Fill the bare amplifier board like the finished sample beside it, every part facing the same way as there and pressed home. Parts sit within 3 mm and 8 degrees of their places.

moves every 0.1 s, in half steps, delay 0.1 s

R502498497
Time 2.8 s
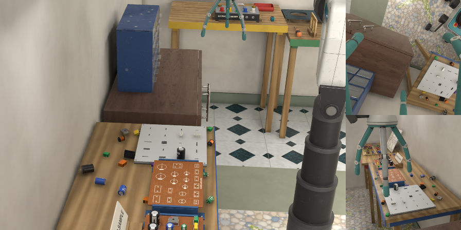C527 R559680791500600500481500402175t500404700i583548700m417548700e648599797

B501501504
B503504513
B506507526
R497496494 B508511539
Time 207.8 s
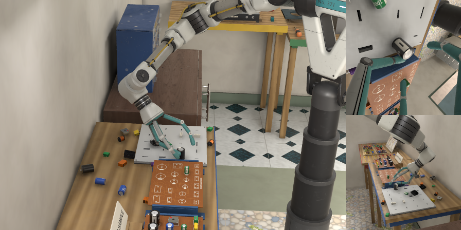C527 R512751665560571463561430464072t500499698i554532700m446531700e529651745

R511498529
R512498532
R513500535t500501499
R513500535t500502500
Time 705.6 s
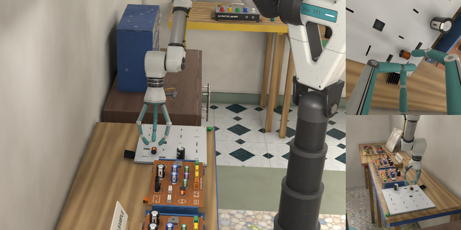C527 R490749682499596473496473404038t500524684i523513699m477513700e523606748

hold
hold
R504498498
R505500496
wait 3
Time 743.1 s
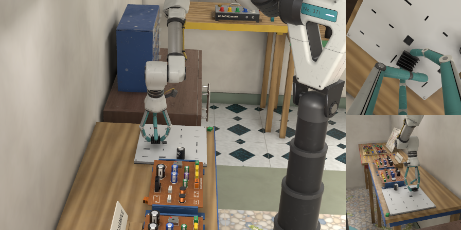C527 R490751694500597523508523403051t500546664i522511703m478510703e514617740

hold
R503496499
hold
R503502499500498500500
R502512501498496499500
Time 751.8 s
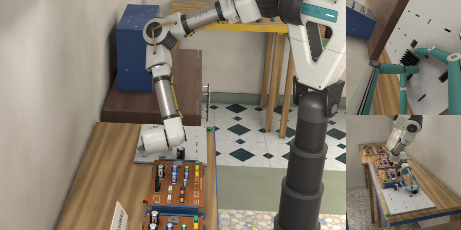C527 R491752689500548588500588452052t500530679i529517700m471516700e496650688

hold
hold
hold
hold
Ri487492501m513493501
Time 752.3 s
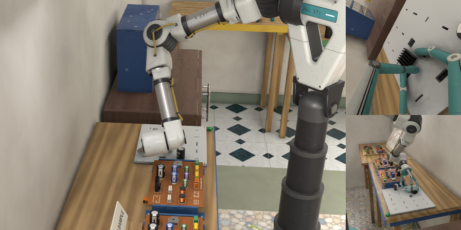C527 R491754689500548588500588452052t500530679i529517700m471516700e496651687

Ri485491500m515492500
Ri485491499m515491499
Ri481491496m518491497
Ri480493496m519493496
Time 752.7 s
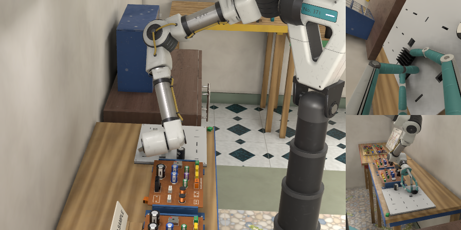C527 R491754689500548588500588452039t500530679i522509701m478509701e496651687

Ri481496496m519496496
Ri482498496m519499496
hold
hold
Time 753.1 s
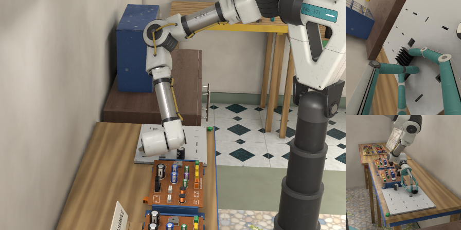C527 R491754689500548588500588452037t500530679i521507702m478507702e496651687

R503476495
R503452486499500497500
R501430470491496483500e479442513
R501418454480492466500e474424517
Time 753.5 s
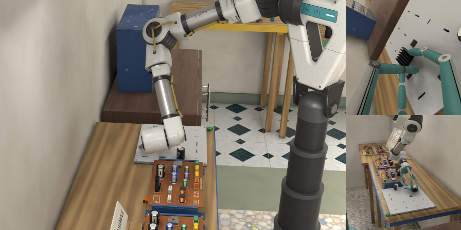C527 R491749688500549587501587451037t500530679i521507702m478508702e495649688

R498414435469486450500e476418526
R499416421460482441500e484426532
R497422411456478436500
R497430404453476437500
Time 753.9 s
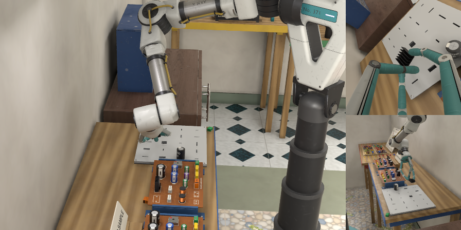C527 R491737676509563577530572437037t500530679i521507702m478508702e491636692

R498440398452474438500
R496448394449472439500
R497456392447470443500
R496464390444468445500
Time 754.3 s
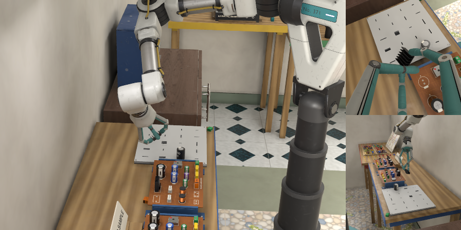C527 R490728657524577559561535429037t500530679i521507702m478508702e490629694

R496472390442468449500
R496480390440466452500e495500476
R496488390438466456500e495504472
R497496388434466458500
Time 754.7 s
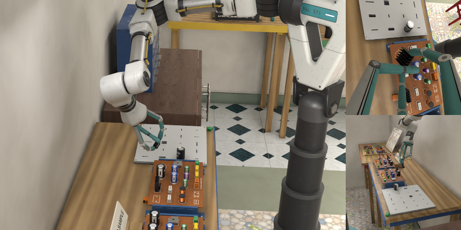C527 R490724637540584537578491438037t500530679i521507702m478508702e489628691

R497504388433466460500
R496514390431466463500
R497526392431466468500
R496540397431468472500
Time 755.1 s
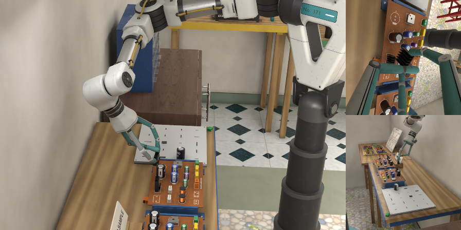C527 R490726616555583514581452466037t500530679i521507702m478508702e489631685

R499556412445476480500
R501566429463484488500
R503566454
R504558472
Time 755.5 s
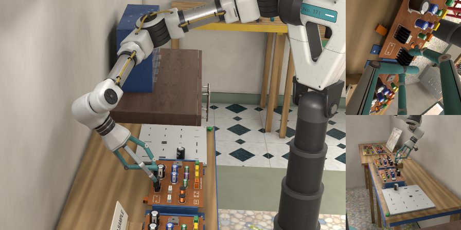C527 R490735600564577498577436494037t500530679i521507702m478508702e490640674

R504538489497500501500
R504520498
R502504501
R502498501499500502500
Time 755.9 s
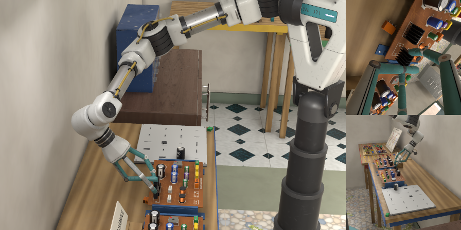C527 R490742598564577497577436495037t500530679i521507702m478508702e492645669

hold
hold
R505502503502504504500
R509506505505506507500
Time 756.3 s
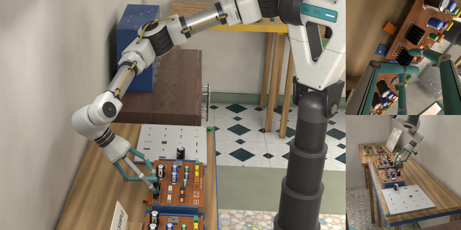C527 R490742598563577497577436496037t500530679i521507702m478508702e492645669

R509508505
R506508501
R504506498
R504504493
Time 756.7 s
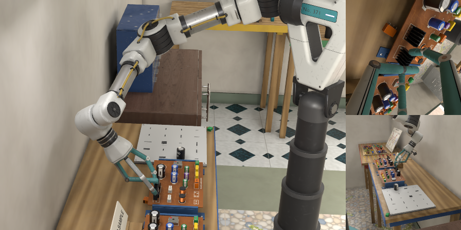C527 R490743599561579497579439492037t500530679i521507702m478508702e492645671

R503502490
R503500490
hold
R505500496
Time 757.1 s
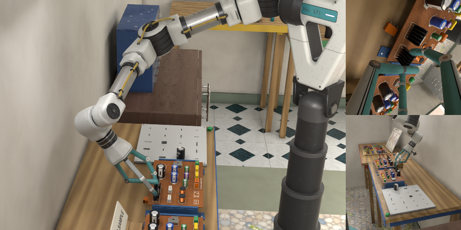C527 R490744598561579497579439492038t500530679i522508702m480509702e492646669

R504502500
R504502505
R503504506
hold
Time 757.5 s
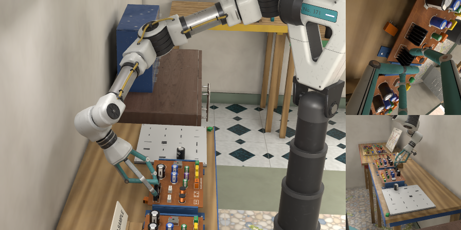C527 R490744598561579497579439492038t500530679i522508702m480509702e492646669

hold
hold
Rt500478513
hold
Rt500481511
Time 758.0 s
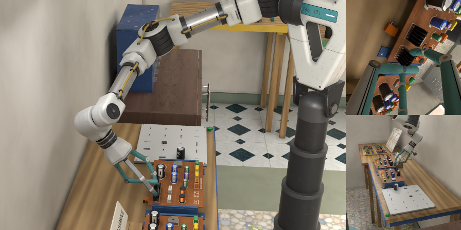C527 R490744598561579496579439492035t500525683i522509702m480510702e492646670

Rt500488508
Rt500485509
Rt500481509
hold
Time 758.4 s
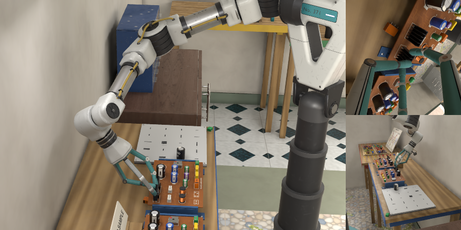C527 R490744598561579496579439492027t500514690i522508702m479509703e492646670

hold
hold
R508512502
R508518502
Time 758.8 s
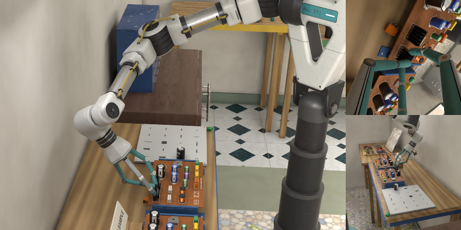C527 R490743598561579496579439492026t500512691i522507702m479508703e492646670

R510522503
R508522502
Rt500488507
R510518503t500483509
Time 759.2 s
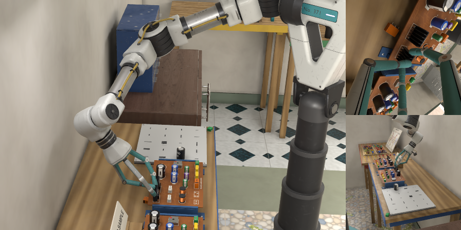C527 R490744598561579496579439493027t500513690i522507702m480509703e493646669

Rt500479510
Rt500475510
R508514502
Rt500475510
Rt500512493
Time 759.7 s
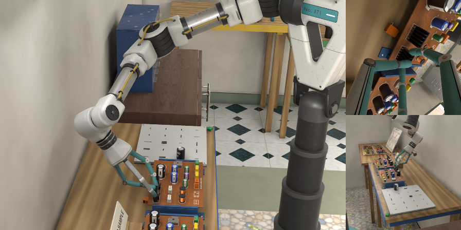C527 R490745598561579496579439493027t500513690i522507702m479509703e493647669

Rt500513492
hold
Ri481494495m518494495
Rm518493495
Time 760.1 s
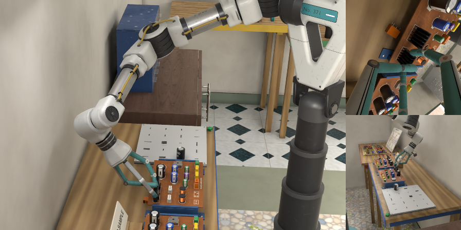C527 R490746598561579496579439492036t500526682i522510702m479511702e493647669

hold
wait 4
R511496501
R515488502
R515488502
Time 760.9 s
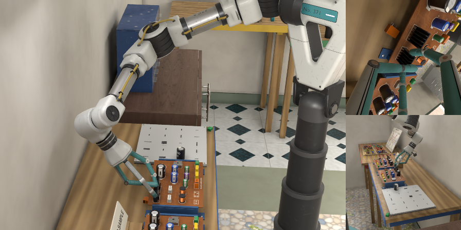C527 R490745598561579496579439492035t500526682i521508702m479509702e493647669

hold
R509494500
hold
hold
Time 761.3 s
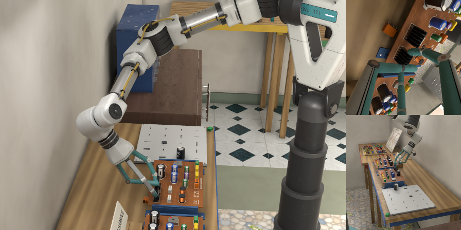C527 R491745598561579497579439492034t500526682i521505702m478506702e493646671

hold
Ri489499498m512499498
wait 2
Rt500503498i501501500m499501500
hold
Rt500503498
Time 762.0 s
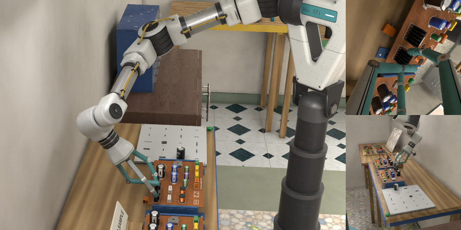C527 R492744598561579497579439492035t500527681i521504702m477505702e493646671

Rt500503498i500502500m500502500
Rt500503498
Rt500503498i500502500m500502500
Rt500503498i501501500m499501500
Rt500503498m498501500
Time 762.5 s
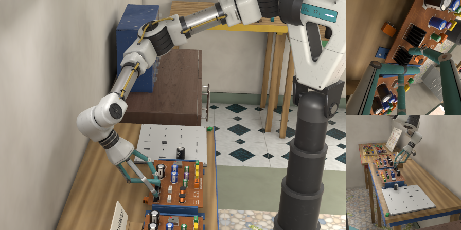C527 R492744598561579497579439492041t500532678i523506702m476507702e493646671

Rt500503498i502500500
Rt500503498i500503500m500502500
Rt500503498m500503500
Rt500503498i500503500
Rt500503498i500503500m500503500
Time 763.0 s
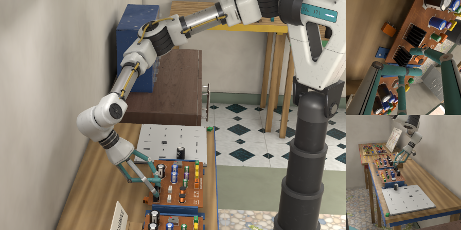C527 R492744598561579497579439492047t500537675i523509702m475511703e493646671

Rt500503497m500503500
R503488499502504504500t500503497i500503500
R504474498507510508500t500503497m500502499e491478516
R506458494512518519500t500503497m499501499e487462532
R509446492519526527500i501501499e485452540
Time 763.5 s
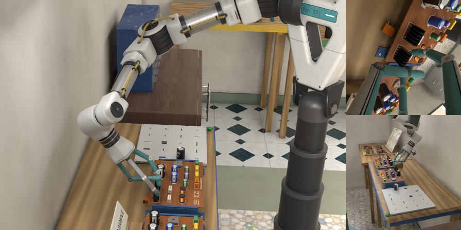C527 R492743598560580496580440490052t500541671i524513702m475514702e492645672

R512442486523536536500m499501499
R515446481524546543500t500501498
R515454478524552548500i501501499m499501499
R516464477522556551500
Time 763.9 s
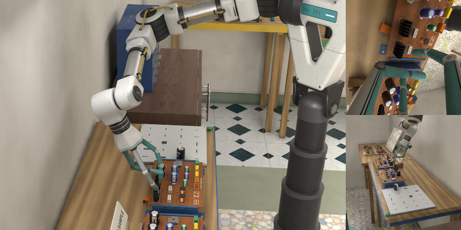C527 R492735596542591498585459468055t500543668i525514701m474515701e490637679

R516476477516554548500t500501498
R516488479512550544500i501501499m499501499
R513496485507544536500
R510502490504534530500t500501498m500500499
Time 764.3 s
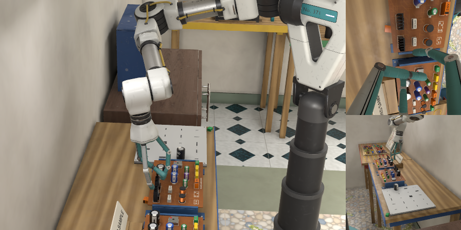C527 R492731593514599499578488439058t500545666i525514700m473516700e489633681

R507504495503524520500i501501500
hold
R504498498500506504500
hold
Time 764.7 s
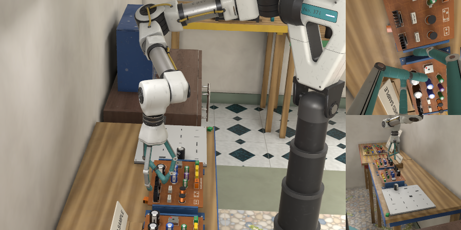C527 R492732591501600500568500427059t500546664i526515700m473516699e489635680

hold
hold
B499501500
B492506500
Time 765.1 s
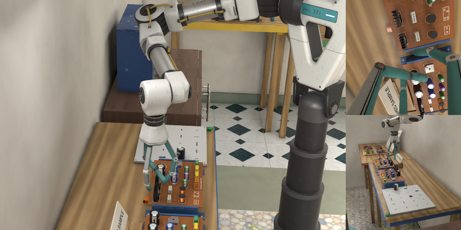C527 R492732591500600500567500426059t500546664i526515700m473516699e489635680

B481515500
B473523499
B472524499
B479518499
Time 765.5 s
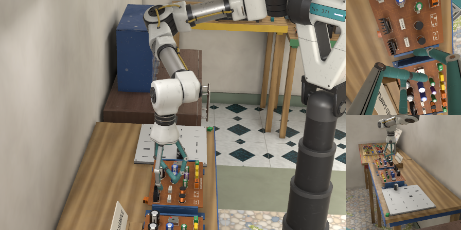C527 R502732593500600500567500426059t500546664i526515700m473516699e498635680

hold
hold
hold
hold
